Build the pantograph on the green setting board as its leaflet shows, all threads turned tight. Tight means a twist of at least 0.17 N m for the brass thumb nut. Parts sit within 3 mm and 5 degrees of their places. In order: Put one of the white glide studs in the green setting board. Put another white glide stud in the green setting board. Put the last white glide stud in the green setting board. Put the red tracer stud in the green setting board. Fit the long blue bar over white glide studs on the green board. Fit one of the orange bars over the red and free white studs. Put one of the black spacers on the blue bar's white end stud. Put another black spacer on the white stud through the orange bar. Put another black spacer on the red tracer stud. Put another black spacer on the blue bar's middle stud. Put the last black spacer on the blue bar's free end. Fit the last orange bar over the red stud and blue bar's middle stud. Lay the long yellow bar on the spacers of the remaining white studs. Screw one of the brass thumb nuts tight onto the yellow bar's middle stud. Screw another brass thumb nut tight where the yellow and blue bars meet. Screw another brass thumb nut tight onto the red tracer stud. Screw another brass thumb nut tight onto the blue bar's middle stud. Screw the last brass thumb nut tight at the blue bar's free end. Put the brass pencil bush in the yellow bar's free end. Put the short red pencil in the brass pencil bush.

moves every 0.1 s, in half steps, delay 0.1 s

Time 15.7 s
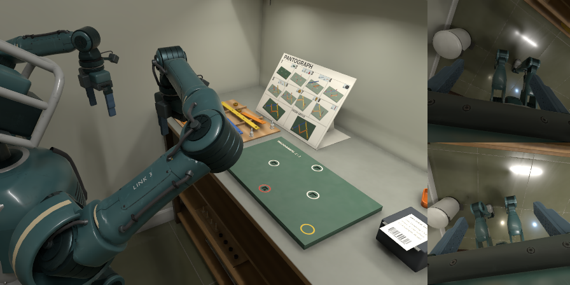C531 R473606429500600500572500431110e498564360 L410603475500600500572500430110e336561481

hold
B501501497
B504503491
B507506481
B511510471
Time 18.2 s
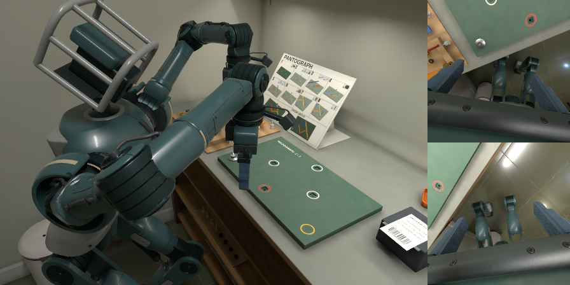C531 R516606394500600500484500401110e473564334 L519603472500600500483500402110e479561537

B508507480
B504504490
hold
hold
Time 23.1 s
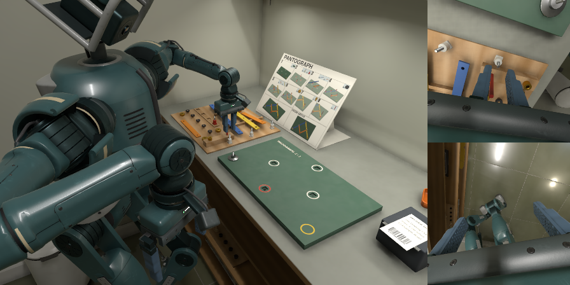C531 R483612344500600501443501418110e422566300 L512651524500600500414500448025e451583566

hold
L500504500
L502524500502500500500
L502544500e526478500
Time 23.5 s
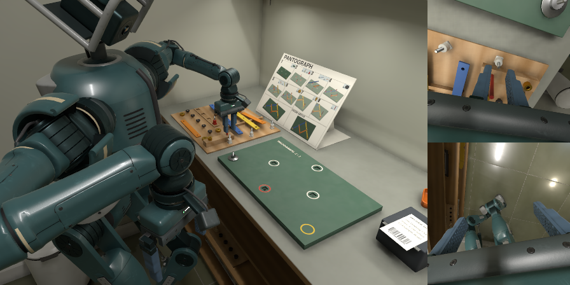C531 R483612344500600501443500418110e422566300 L512652524500600500414500448025e451583566

L502548498e528474500
L500540500
L500530500
L500520500
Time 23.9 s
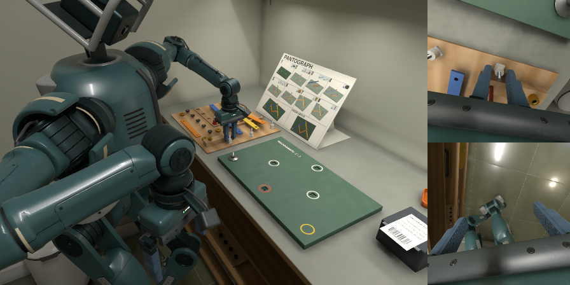C531 R483612344500600501443500418110e422566300 L512661524500600501414500449025e457579566

L500510500
hold
hold
L500498500500500500475
hold
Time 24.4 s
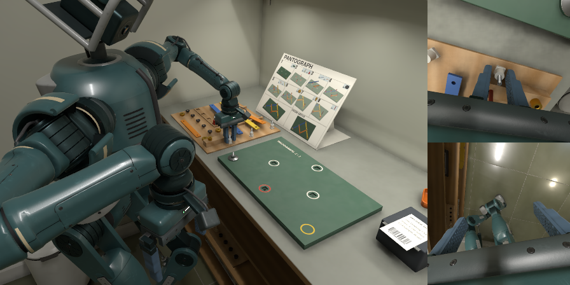C531 R483612344500600501443500418110e422566300 L513663524500600501414500449025e458579566

hold
hold
L500496500
L500478500
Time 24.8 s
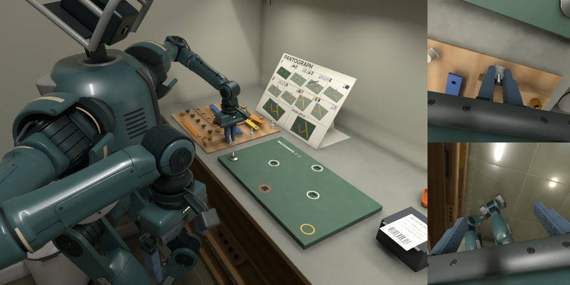C531 R483612344500600501443500418110e422566300 L513663524500600501414500449014e458579566

L505456495
L532452479
L561458457500498500500
L586472443
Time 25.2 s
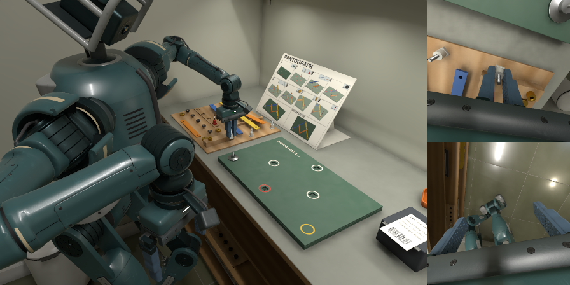C531 R483612344500600501443500418110e422566300 L515656522500600501414501448014e459578566

L597482434
L600490431500498500500
L602492431
L602496429500498498500
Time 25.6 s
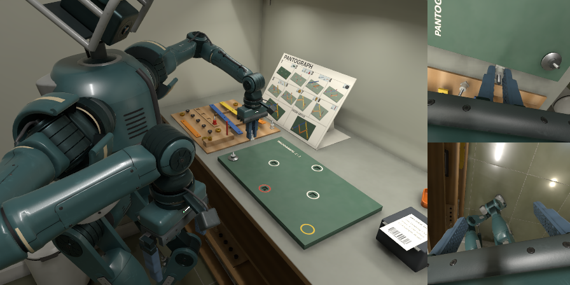C531 R483612344500600500443500418110e422566300 L536651508500600501415500447014e484573558

L600498431500498498500
L600500431e588490415
L602502431500498498500
L604504431
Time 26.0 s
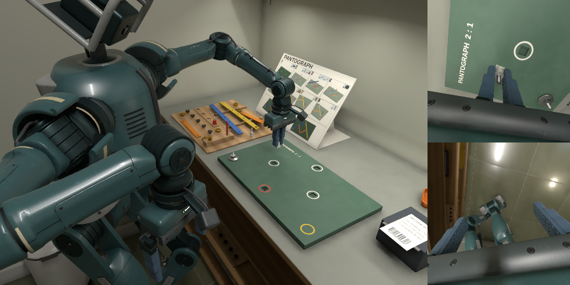C531 R483612344500600500443500418110e422566300 L558651492500600501416500446014e506571541

L600508433500498498500
L588512443
L574514451
L552518468
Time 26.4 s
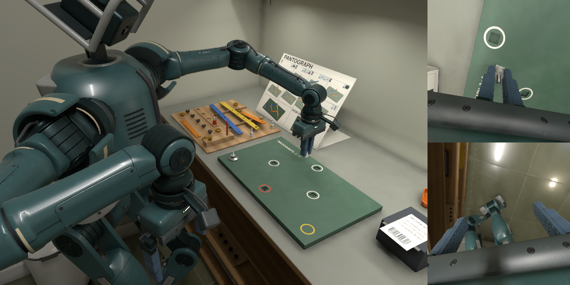C531 R483612344500600500443500418110e422567300 L579653477500600501417500445014e520575519

L531518483
L515512496498498498500
hold
L500500502500500500500
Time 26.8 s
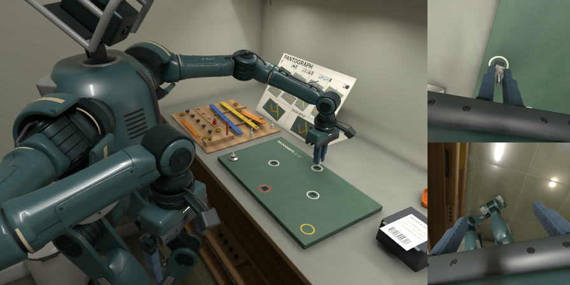C531 R483612344500600500443500418110e422567300 L587656472500600500417501444014e524580508

hold
hold
hold
L500504502502498502500
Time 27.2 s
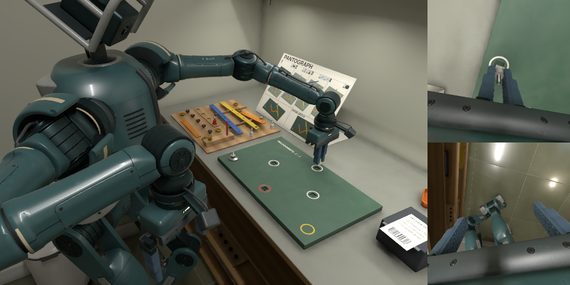C531 R483612344500600501443500418110e422567300 L587656472500600500417500444014e524580508

L500510500502494502500
L500512500e504500490
L500510500
L500510500
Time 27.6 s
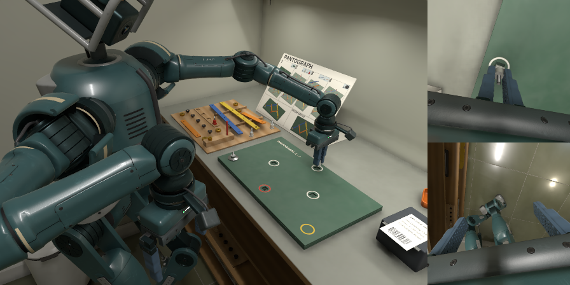C531 R483612344500600501443500418110e422566300 L587658472499600501419500442014e524580507

L498512500
L500512500
L500510500
L502506500500498500500
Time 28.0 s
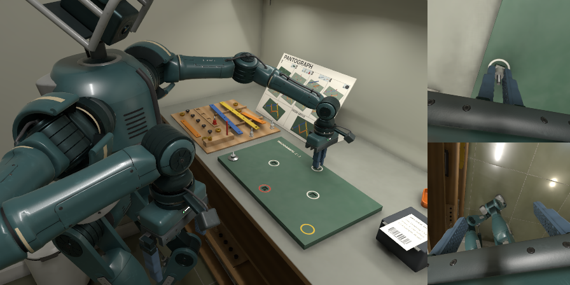C531 R483612344500600501443500418110e422566300 L587661472499600501418500442014e524581506

L502504498
L500502498500502500500
L498504498500504500500
L498504500500500500500
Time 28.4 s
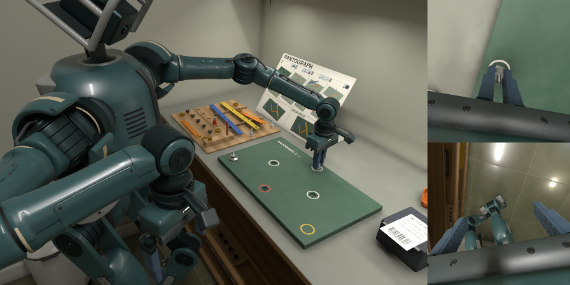C531 R483612344500600501443500418110e422566300 L587661472499600501418500442014e524582506

hold
L500506502
L502506502498504502500
L500508500500502502500
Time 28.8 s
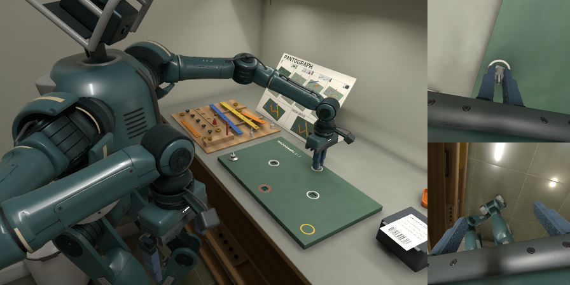C531 R483612344500600501443500418110e422566300 L587661472499600501418500442014e524582506

L500510500500498500500
hold
hold
hold
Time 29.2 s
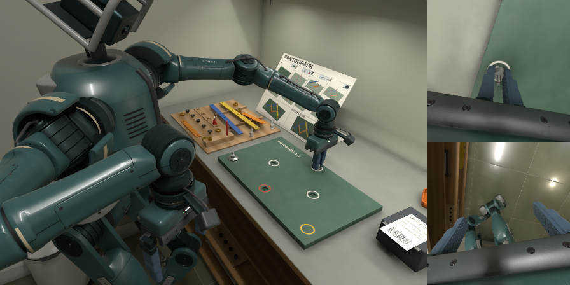C531 R483612344500600501443500418110e422566300 L586662472499600501419500442014e524583506

L500500500500500500511
hold
hold
hold
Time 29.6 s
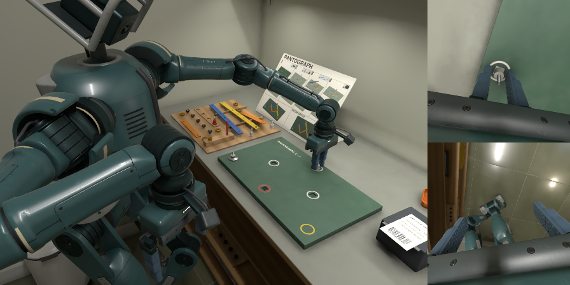C531 R483612344500600501443500418110e422566300 L586662472499600501419500442025e524583506

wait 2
L500476500
L497450506
L475444531500494500500
Re500502500 L450452563500488500500e471454595
